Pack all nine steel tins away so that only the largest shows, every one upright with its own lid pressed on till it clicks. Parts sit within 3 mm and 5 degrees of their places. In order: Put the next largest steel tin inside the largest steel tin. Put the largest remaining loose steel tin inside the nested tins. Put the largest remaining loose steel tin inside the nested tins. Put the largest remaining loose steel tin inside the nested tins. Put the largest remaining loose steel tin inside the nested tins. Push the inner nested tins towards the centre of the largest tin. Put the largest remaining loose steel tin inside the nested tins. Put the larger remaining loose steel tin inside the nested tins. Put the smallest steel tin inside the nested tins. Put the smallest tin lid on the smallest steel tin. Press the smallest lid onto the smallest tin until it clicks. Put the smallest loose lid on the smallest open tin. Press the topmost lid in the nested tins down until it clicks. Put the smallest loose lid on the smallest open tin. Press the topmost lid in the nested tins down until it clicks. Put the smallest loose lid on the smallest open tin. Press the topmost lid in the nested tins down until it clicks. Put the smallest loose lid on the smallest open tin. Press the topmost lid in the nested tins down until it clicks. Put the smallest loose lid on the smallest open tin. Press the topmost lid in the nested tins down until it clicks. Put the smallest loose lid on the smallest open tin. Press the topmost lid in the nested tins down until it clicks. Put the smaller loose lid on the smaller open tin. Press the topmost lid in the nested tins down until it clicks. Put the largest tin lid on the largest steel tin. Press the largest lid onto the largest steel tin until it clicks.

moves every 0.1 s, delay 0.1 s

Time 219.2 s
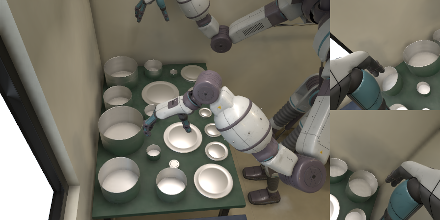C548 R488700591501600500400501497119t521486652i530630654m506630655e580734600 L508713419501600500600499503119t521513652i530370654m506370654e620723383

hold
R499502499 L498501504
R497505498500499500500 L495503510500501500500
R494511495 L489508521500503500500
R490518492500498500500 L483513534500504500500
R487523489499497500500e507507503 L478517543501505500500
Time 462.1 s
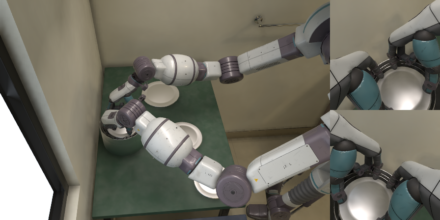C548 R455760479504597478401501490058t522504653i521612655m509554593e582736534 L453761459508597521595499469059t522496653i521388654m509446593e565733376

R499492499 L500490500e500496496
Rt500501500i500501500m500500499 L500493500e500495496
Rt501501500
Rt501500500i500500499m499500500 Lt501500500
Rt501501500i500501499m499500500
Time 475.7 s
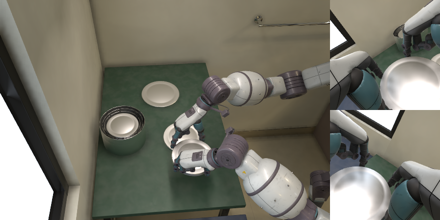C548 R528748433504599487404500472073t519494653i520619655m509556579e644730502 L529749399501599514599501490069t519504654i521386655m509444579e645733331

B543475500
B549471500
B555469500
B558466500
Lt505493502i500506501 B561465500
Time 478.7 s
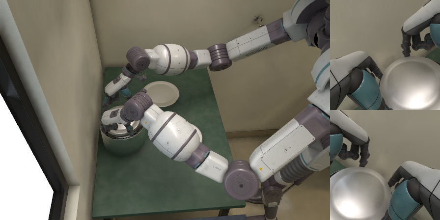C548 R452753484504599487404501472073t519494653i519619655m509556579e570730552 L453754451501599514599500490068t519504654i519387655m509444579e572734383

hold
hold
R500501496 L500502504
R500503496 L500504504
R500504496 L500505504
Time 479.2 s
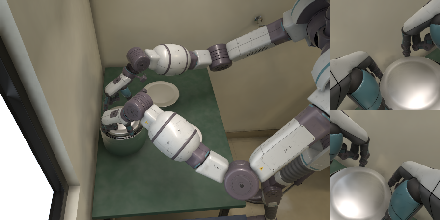C548 R452753484504599487404500472073t519494653i519619655m509556579e570730552 L453754451501599514599500490068t519504654i519387655m509444579e572734383

R500504496 L500505504
hold
hold
Lt505494501i503506501
hold
Rt505506502i502496502 Lt504496501i502504501
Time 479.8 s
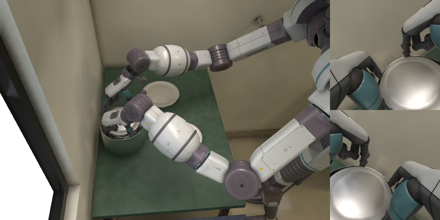C548 R451755484504599487404500472073t518494653i519619655m509556579e571731552 L453756451501599514599500490068t519504654i519387655m509444579e572735383

R500498499t502502501i501499501 L500500501t501498501i500501500
R499497501t500501500i500501500 L500499499t500500501i500499500
R499495502t500499500 L500496498t501500500i500499500
R499494501 L500494498i500499500
R500495501t500498500i500503499m500499502 L500495498t500503499i500496500m500501502
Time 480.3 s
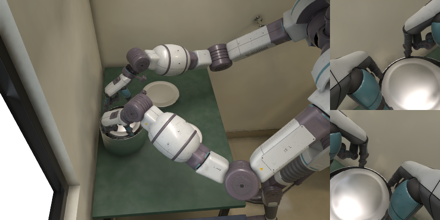C548 R451754485504599487404500471074t518493653i519619656m509556579e571730552 L453755450501599514599500490069t519504654i519386655m509444579e572735383

Rt502498500i501506499m500499507 Lt501505499i501491499m500501507
Rm500500507 L500500500i502492499m500502509
Rt502499500i501505499m500500508 Lt502502500i502494499m500501509
Rt502501500i501499500m500500508 L500499501t501499500i501501500m500500508
R501499497499500500500t501504500i501495500 L501499504501500500500t501496500
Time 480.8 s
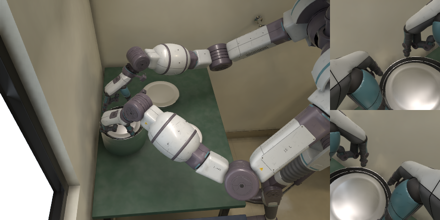C548 R451753485504599487404500472079t520491653i520625654m509555588e571730552 L453754450501599514599500490078t521509653i521376654m509446589e572734382

R502499493497500499500t501504500m500500503 L502499508502500500500
R504499487496499499500t500503501i500501500 L503500513504501500500t500501500i500501500
R504499485495499499500t500514503i500491501m500500497 L503500516505501499500t500495501i501508501m500500498
R504500486495499499500t500501500i500505498m500499500 L503500515505501499500t500499500i501500500m500499500
R503501491496499499500t500504500i500501500m500499500 L502500511504501499500t500496501i500503501m500500499
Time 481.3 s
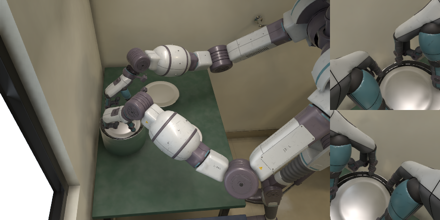C548 R453753479505598481404499471061t521501655i521612657m509555591e571731550 L454754456502598520599500489069t521504654i522384655m509446592e572736385

R502507495t501514500i501489501m500500498 L501506506t500501499i500496499m500500501
R501511498t500495499i500504499m500501501 L500511502501500500500
R500510499t500499500i500501500m500500501 L500510500i500497499
R500504500t500508500i500496499m500500498
Rt501522500i501482500
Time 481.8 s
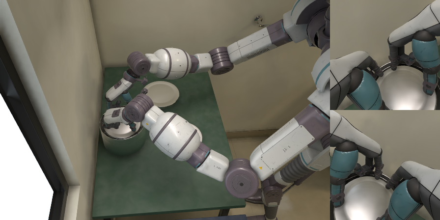C548 R453756477506597479405499470061t521502655i522612657m509554592e572733549 L454757458503597522599500488071t522504653i522380654m509446593e573738386

Rt500520500i501483500m500500496
Rt499482498i499519497m500500503
Ri499524497
Rm500500504
R500502500i500506499 L500502500
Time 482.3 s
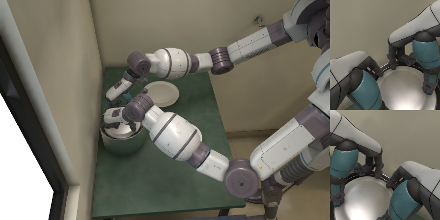C548 R453756478506597479405499470065t521500654i521617655m509554592e572733549 L454757458503597522599500488071t522504653i522380654m509446593e573737386

R500505500t501498500 L500505500
R500507500 L500507501
R500508500 L500507501
R500507500 L500507500
R500510500 L500510500
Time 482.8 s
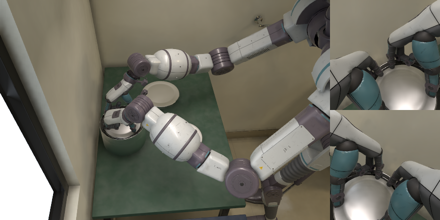C548 R453758478506597479405499470072t522495653i521620655m509554593e573734549 L454759458503597522599500488072t521505653i522380654m509446593e574738387

R500511500 L500512500
R500513500 L499514500
R499514500t499500500 L499514500
hold
R499509500 L499509500
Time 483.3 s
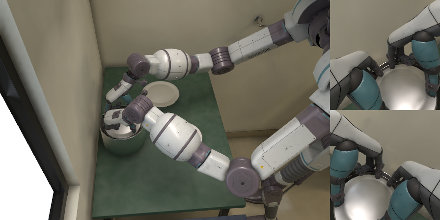C548 R454759477508597479405501470071t522496654i521621655m509554593e572732548 L455759458504597522599499488072t522504653i522379654m509446593e573738387

R499503500i500499500 L499504500t499500500
R499497500m500500499 L499498500
R499492500m500500498 L499492500i499501500
R499490500 L499490500t499501500
R500491500m500500501
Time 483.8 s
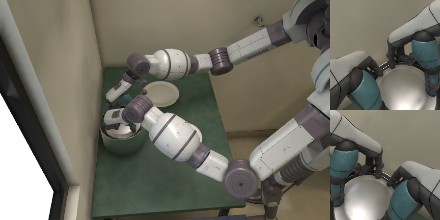C548 R453757477507597479405500470071t521496654i521620655m509554592e572734548 L454758458504597522599499488071t521504653i521380654m509446593e573738387

hold
hold
hold
hold
hold
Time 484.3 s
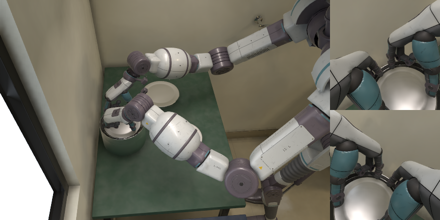C548 R453756477506597479405499470071t521496654i521620655m509554593e572733549 L454756458503597522599500488072t521505653i521380654m509446593e573737386

R501502500 L501502500
hold
hold
hold
R500495500t500498500i500502500 L500494500
R503489500t500495500i500505500e498496505 L503487499t500503500i500496500
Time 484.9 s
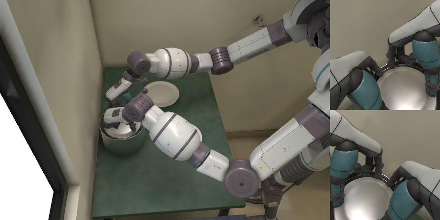C548 R453756477506597479405499470071t521496654i521620655m509554593e572733549 L454757458503597522599500488072t521505653i521380654m509446593e573738386

R514483502501501500500t500492499i500508499e501497516 L513481498t500507499i500493499
R527484504501502500500t500493498i500507498e509504522 L527482497499500500500t500508499i501492499
R542488507502503500500t501496499 L541486497498500500500
R551492508502503500500 L549490496497501500500e523508476
R556499509503503500500 L554499494497501500500e527510474
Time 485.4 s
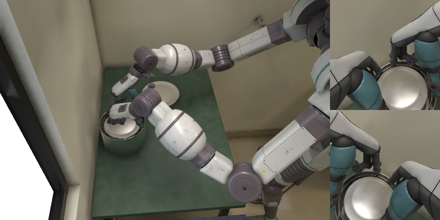C548 R463749479505598480404499472083t521487652i521627654m509554593e575734556 L464748457502598521599501488085t521513652i522371653m509446593e576739382

R556503509503503499500 L555503494497501500500
R556505508503504499500 L555506495497500499500
R555504509503504499500 L554505495497500499500
R556506509503503499500 L554507495497501499500
R556509509503503499500 L554510494497501499500
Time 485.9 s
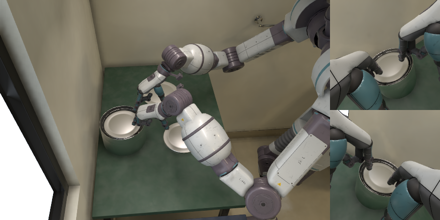C548 R491749484502599484402499479084t522486652i521627654m509554593e592745568 L491749454501599516599501488085t521513652i522372653m509446593e592744370

R554514508502503500500 L552515494
R551521508503503500500 L550522495498501499500
R544532507503503499500 L543532496497501499500e537507482
R535540506502502499500 L534540497e536506485
R522547504501501499500 L522547498e533507491
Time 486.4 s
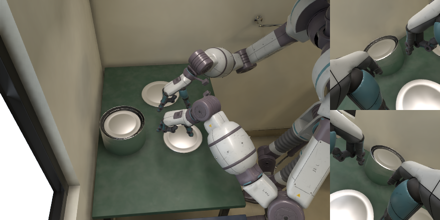C548 R517757488500599488401499484084t522486652i521627654m509554593e612754576 L517758452501599512599501486085t521513652i522372653m509446593e610749360

R512547502 L511547499e527508496
R504537501 L504536500e517506499
R501525501 L501524500
R499511500 L500511500
R501505500 L500504500
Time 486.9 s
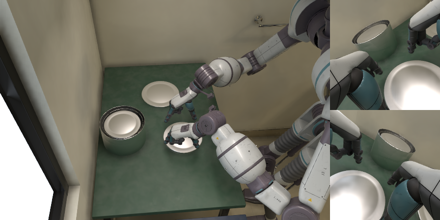C548 R523776489501599489401500485084t522486652i521627654m509554593e624758579 L523777451502599511599500486085t521513652i522372653m509446593e622752357

hold
hold
hold
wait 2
R500499500e498498502 L500499500
Re498498502
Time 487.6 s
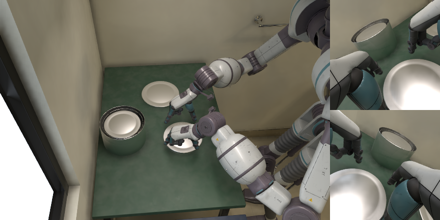C548 R524778489501599489401500485084t522486652i521627654m509554593e625758579 L523778451502599511599500486085t521513652i522372653m509446593e623752357

hold
hold
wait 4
R501502500 L501502499
R502505500 L501505498
R502510500501501500500 L501511498499500500500
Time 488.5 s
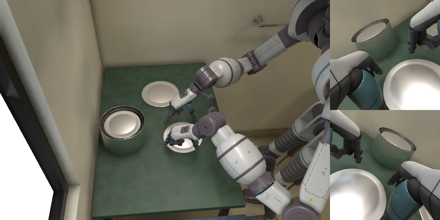C548 R524778489501599489401500485084t522486652i521627654m509554593e625758580 L523778451502599511599500486085t521513652i522372653m509446593e623752357

R502514500 L501515498
R501517499500500500500 L501518499
R500517500 L501517500
R500514500 L500513500
R501510500 L500509500
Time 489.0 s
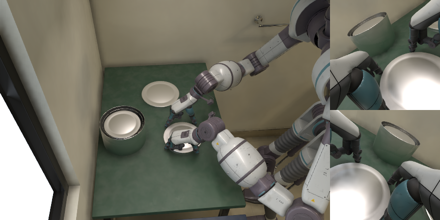C548 R524785489501599490401500486084t522486652i521627654m509554593e628759579 L524786450502599510599500486085t521513652i522372653m509446593e626753357

Ri501503499
Ri501504499
Li500498499
Ri501504499
Lt501500500i500497499
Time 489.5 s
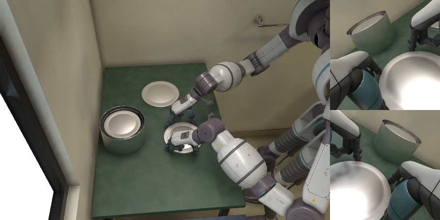C548 R525786489502599490401500486085t522486652i522630653m509554593e629759579 L524787450502599510599500486085t521514652i522372653m509446593e626753358

Rt500503501i500497501 Lt500492502i499500500
Rt500506501i499493502 Lt500489501
Rt500509501i499490502 Lt500486501
Rt500511501i500501500 Lt500494502i500503501
Rt500506502i501499501 Lt501492503i501507502m500500497
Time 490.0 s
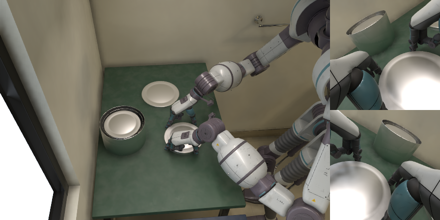C548 R525786489501599490401500486079t521489652i521624654m509554593e628759579 L524787450502599510599499486080t520508652i521371653m509446593e626753357

Rt500509503i501496501m500500497 Lt502490503i501510503m500501496
Rt500511503i501490503m500499496 Lm500500496
Rm500500496 Lt501487502i500509503m500500496
Rt500512502i501489503m500500496 Lm500500496
Rt501512502m500500496 Lm500500496
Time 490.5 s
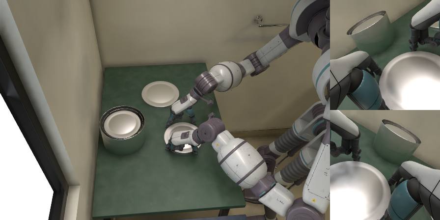C548 R525786490502599490401500486077t521491653i521624654m509554589e628759579 L524787450502599510599500486076t520507653i521377655m509446587e626753357

Lt502488502m500500496
Ri501492502m500500496
Lm500500496
R499502499m500500496 L499502501
R499497499 L499498501
